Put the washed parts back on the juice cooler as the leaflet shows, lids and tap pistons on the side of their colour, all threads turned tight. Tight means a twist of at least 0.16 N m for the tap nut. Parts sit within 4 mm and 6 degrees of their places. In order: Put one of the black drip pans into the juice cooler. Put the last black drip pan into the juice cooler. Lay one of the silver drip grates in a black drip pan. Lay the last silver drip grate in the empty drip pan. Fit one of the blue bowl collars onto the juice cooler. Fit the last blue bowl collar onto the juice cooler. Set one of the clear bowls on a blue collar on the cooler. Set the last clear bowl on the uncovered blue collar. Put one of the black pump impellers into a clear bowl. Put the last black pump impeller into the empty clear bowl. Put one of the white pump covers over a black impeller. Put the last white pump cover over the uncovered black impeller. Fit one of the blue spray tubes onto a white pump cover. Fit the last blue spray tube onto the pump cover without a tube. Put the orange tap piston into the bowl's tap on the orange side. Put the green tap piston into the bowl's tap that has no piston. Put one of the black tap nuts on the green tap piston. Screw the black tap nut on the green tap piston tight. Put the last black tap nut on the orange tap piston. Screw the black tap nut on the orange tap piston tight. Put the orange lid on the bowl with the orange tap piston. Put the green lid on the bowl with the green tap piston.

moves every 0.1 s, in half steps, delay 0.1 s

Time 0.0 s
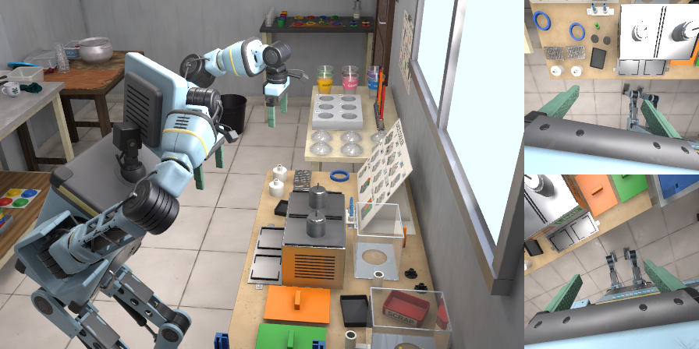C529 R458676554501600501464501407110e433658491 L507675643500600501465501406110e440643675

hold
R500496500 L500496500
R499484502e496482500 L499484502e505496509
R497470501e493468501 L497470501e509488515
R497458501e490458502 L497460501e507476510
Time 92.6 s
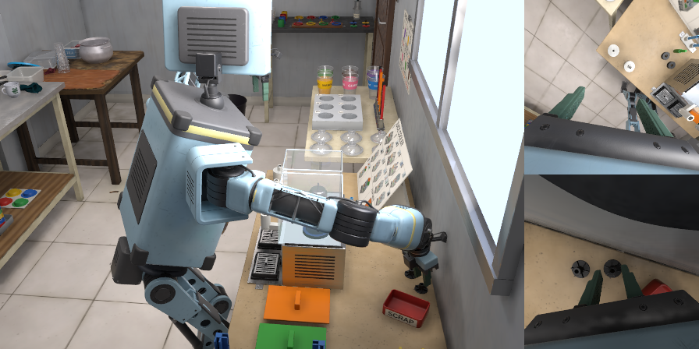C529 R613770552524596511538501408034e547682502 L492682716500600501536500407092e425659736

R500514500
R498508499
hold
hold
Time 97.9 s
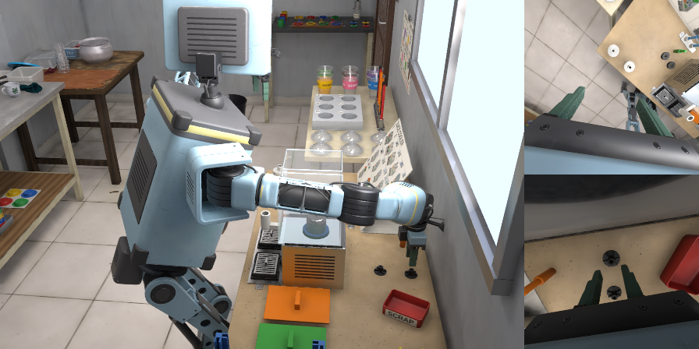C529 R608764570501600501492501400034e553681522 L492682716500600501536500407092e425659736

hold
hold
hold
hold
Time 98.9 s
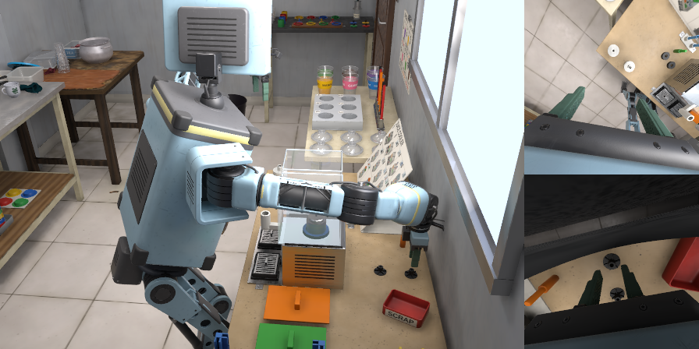C529 R609765569500600501487501401034e553681524 L492682716500600501536500407092e425659736

R496544498500502500500
R498548499
R501536503
R499522502
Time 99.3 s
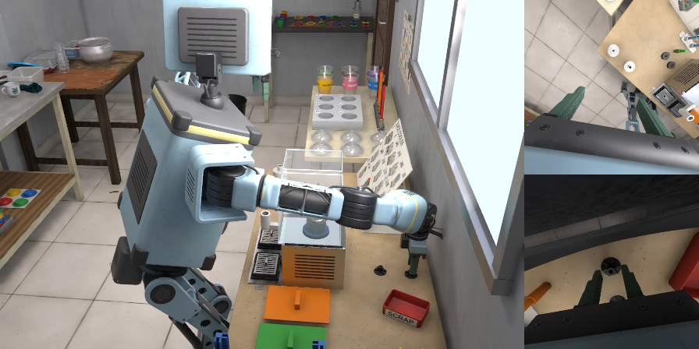C529 R609773569500600501486501401034e553686526 L492682716500600501536500407092e425659736

R498512499
hold
hold
R502498501501500498466
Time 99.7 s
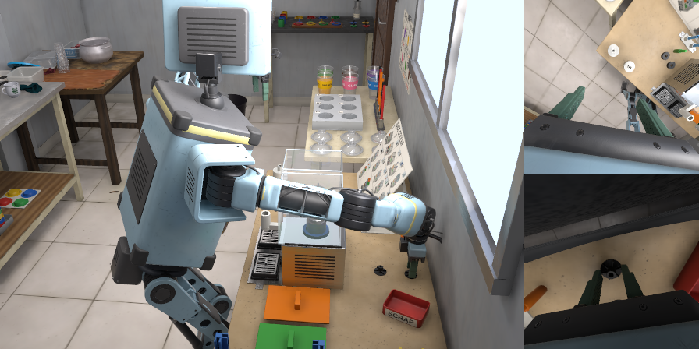C529 R609776569500600501486501401034e553688527 L492682716500600501536500407092e425659736

hold
hold
hold
hold
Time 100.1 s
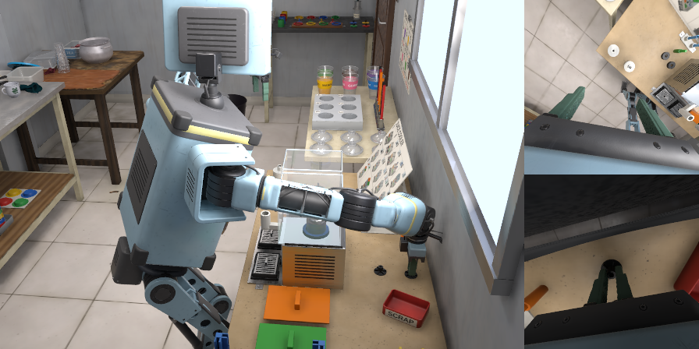C529 R609775569500600501486501401014e553688527 L492682716500600501536500407092e425659736

hold
R500496500
R497474501
R494448504
R479426513e505448474
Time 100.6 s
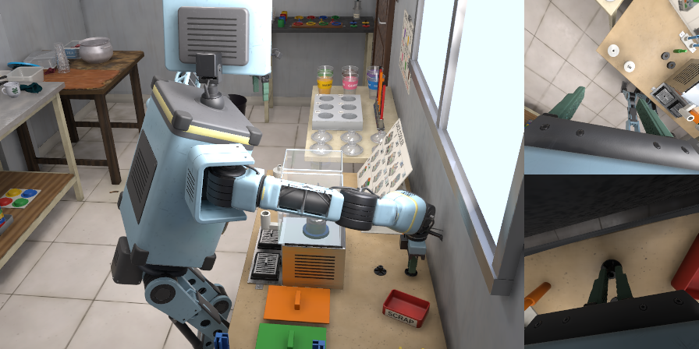C529 R609771569501600501486501401014e553686525 L492682716500600501536500407092e425659736

R466412522499500502500e501438472
R460404526e501442474
R460406526e496444474
R460406526e495446481
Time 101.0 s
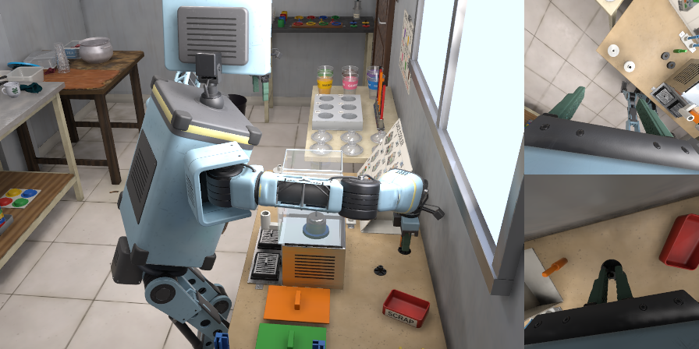C529 R601752574501600501487501401014e553674519 L492682716500600501536500407092e425659736

R459404528e495448487
R459404528e493450490
R460404526
R460404526
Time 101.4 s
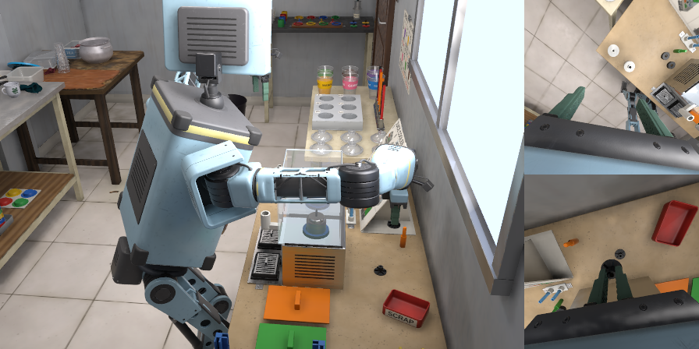C529 R592730580501600501487501401014e552662515 L492682716500600501536500407092e425659736

R460406526
R459404528e492450508
R459406528
R460406526
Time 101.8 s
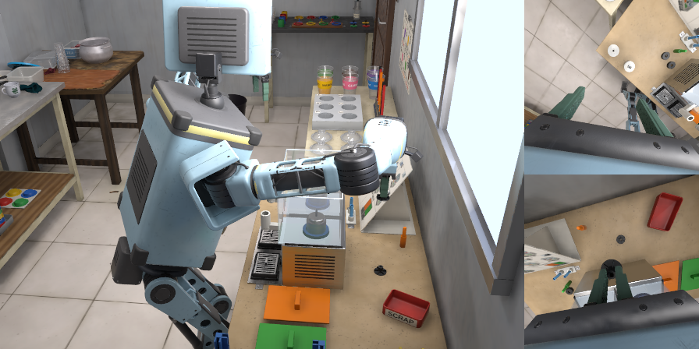C529 R583709585501600501487501401014e550652515 L492682716500600501536500407092e425659736

R459408528
R447426536e490456522
R431446546
R422466553
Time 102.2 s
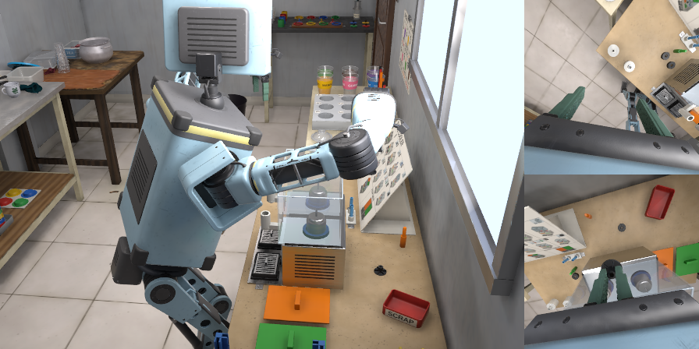C529 R570690594501600501487501401014e547641520 L492682716500600501536500407092e425659736

R416482557
R413492558
R413502558e497480547
R420524552e497484547
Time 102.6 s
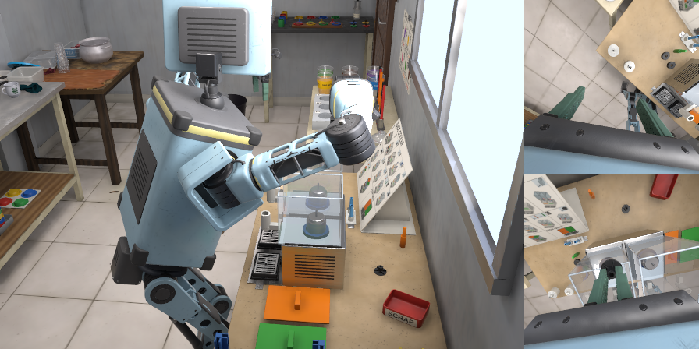C529 R553687605501600500487501401014e547637526 L492682716500600501536500407092e425659736

R433548543
R460572526
R486586511
R497582501
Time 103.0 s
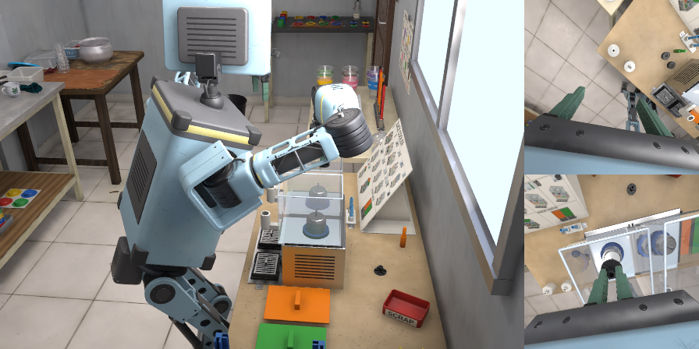C529 R541700613501600500487500401014e548637535 L492682716500600501536500407092e425659736

R501564498
R501536498
hold
R500500500
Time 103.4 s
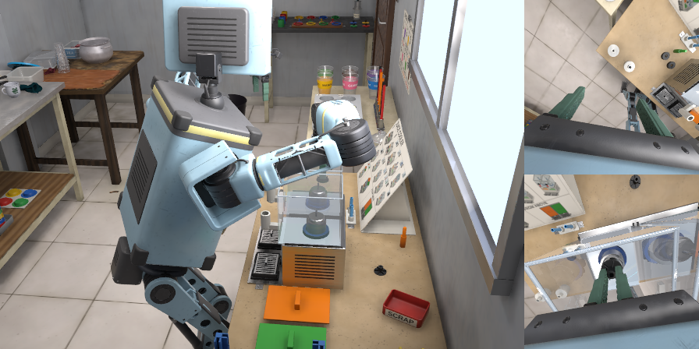C529 R541711613500600501487501401014e551644537 L492682716500600501536500407092e425659736

hold
R497500501
R488508503500498500500
R479516504e499496508
R483520503
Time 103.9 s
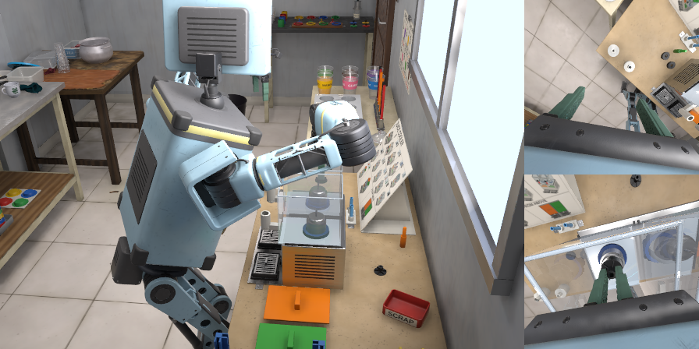C529 R539713613500600501488501401014e551645537 L492682716500600501536500407092e425659736

R493522501
R500526500
R502528501
R500522500
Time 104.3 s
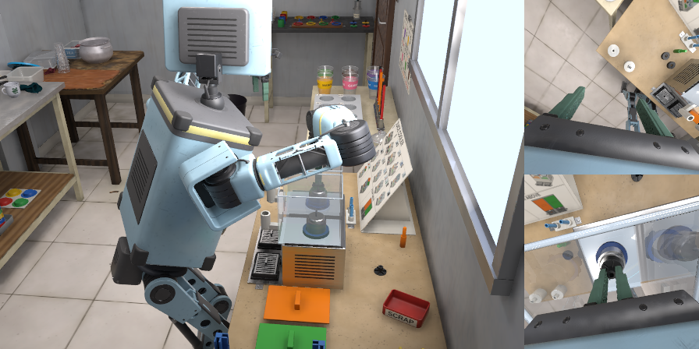C529 R538718613500600501488501401014e551646539 L492682716500600501536500407092e425660736

R500512500
R500504500
hold
hold
R500502500500500500515
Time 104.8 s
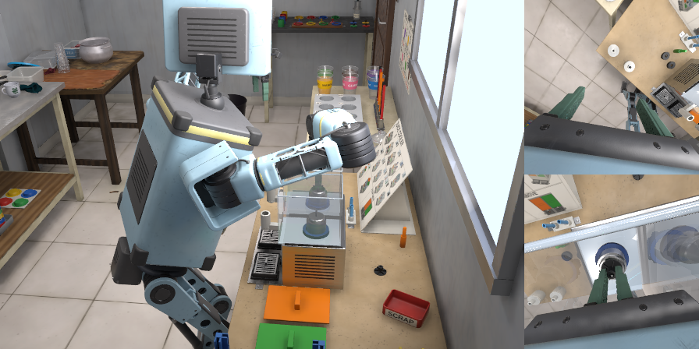C529 R538720613500600501488501401014e551648539 L492682716500600501536500407092e425660736

hold
hold
hold
R500484500
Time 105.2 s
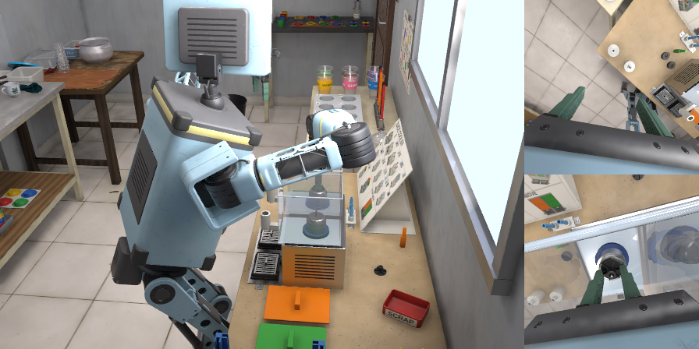C529 R538720613501600501488501401029e551648539 L492682716500600501536500407092e425660736

R500456500
R500428500
R500408500e484456491
R510406493e483456484
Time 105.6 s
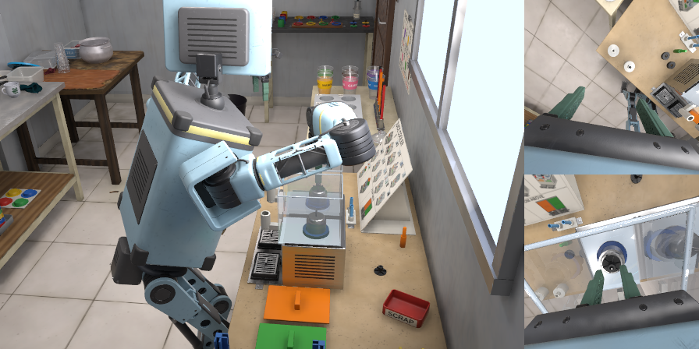C529 R538711613501600501488501401029e550644538 L492682716500600501536500407092e425660736

R524418480e485466474
R544442460499500502504e491484457
R566464444500500500500
R579484434
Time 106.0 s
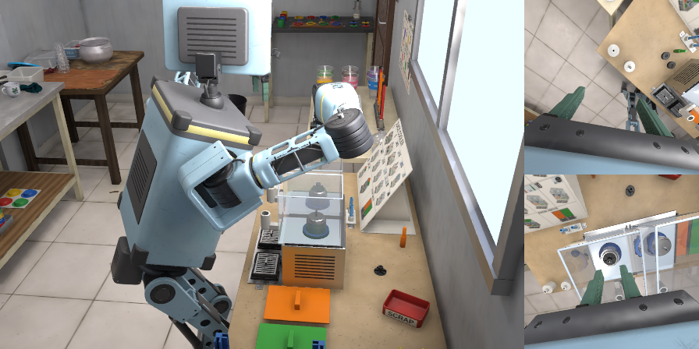C529 R543694609500600501488501401034e547636531 L492682716500600501536500407092e425659736

R581496431
R582506429
R581514431e496520450
R573530438e498524460
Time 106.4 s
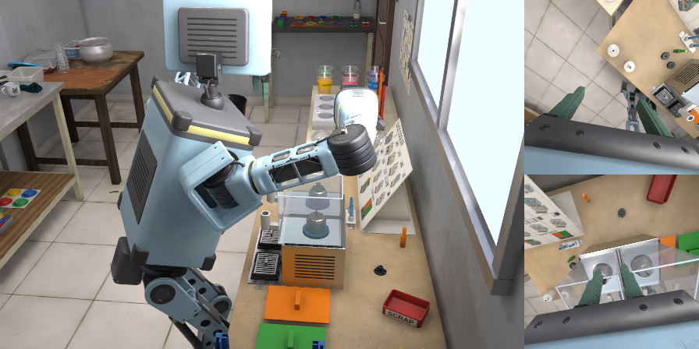C529 R561692594501600501488501401033e547641517 L492682716500600501536500407092e425659736

R562554449e501530468
R549578458
R541588466
R538594469
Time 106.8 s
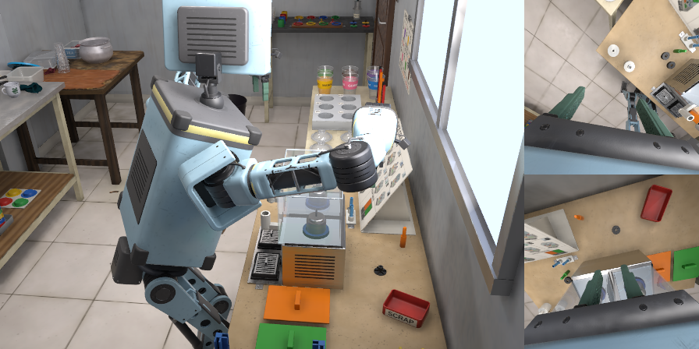C529 R575703582500600501488501401033e547648510 L492682716500600501536500407092e425659736

R536596468
R533596471e505538493
R527592479
R516594488
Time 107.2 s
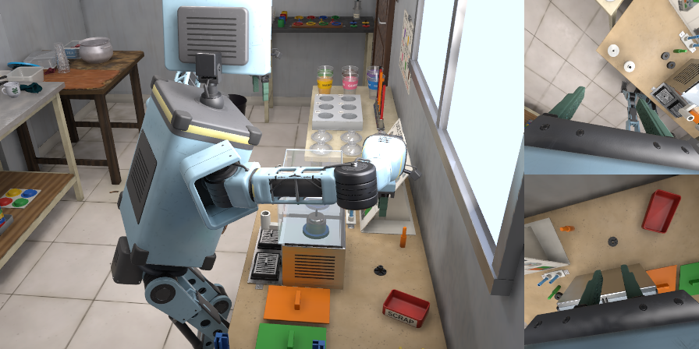C529 R583724575500600501488501401033e549658507 L492682716500600501536500407092e425659736

R507604494
R501606498e509544515
R500606500
R499596502
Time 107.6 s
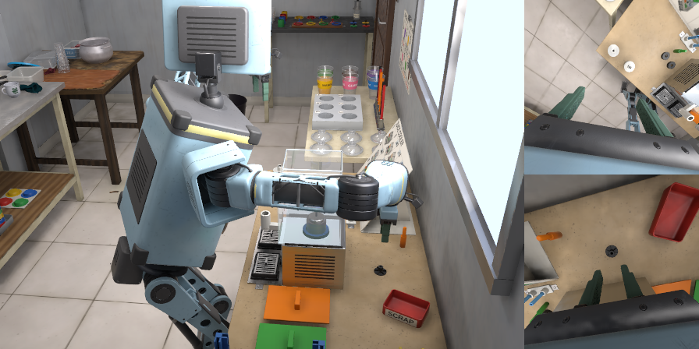C529 R586747574500600501488501401033e550668509 L492682716500600501536500407092e425659736

R500578500
R500550500
R500522500
hold
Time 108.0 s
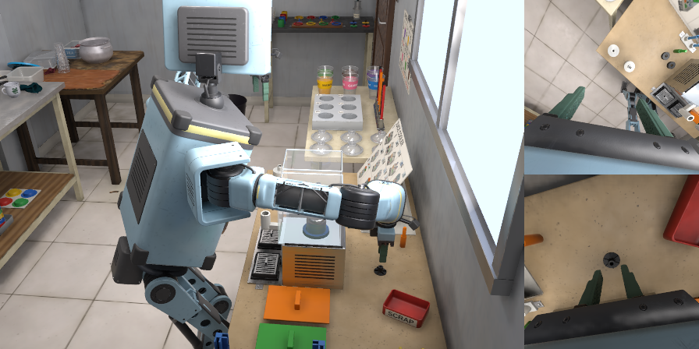C529 R586764574500600501488501401033e551677512 L492682716500600501536500407092e425659736

hold
hold
hold
R498522499
R498544499e504518515
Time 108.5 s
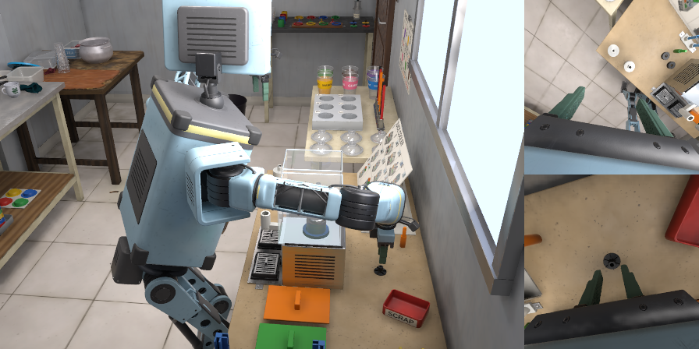C529 R586765574501600501487501401033e551677512 L492682716500600501536500407092e425659736

R500546500
R502532501
R500522500
R500512500
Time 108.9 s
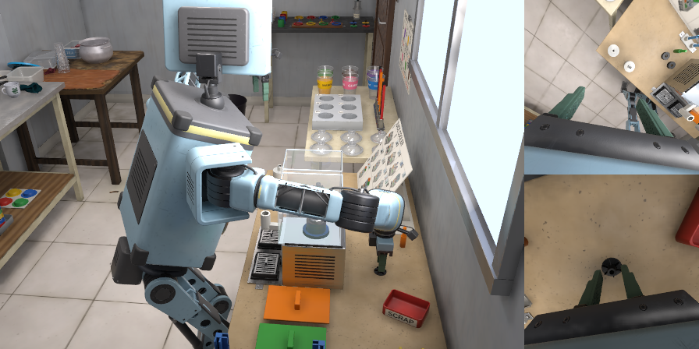C529 R586773574500600501487501401033e552681515 L492682716500600501536500407092e425659736

R500504500
hold
R500500500499500502466
R500500500
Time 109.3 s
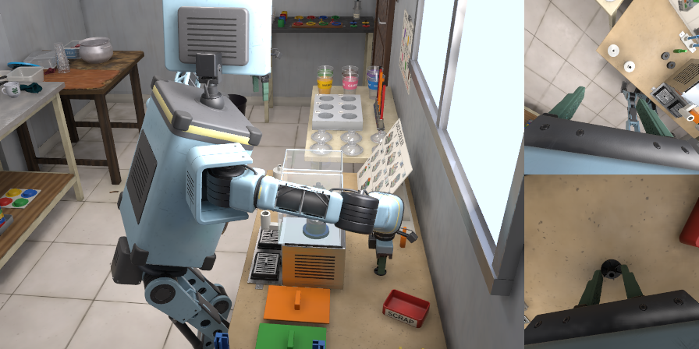C529 R586775574500600501487501401033e552682515 L492682716500600501536500407092e425659736

hold
hold
R500496500
R500472500
